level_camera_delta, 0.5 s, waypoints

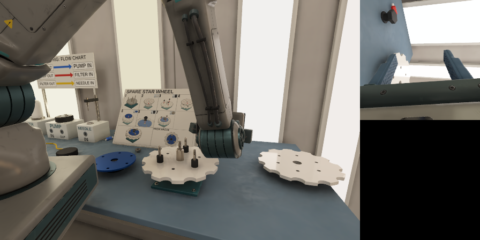R 175 160 514, 45 21 87, 10 -98 18, 78. Base. Camera 1172, -1 23 97, 100 2 0

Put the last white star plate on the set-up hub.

R571538435498538499500 B500500500
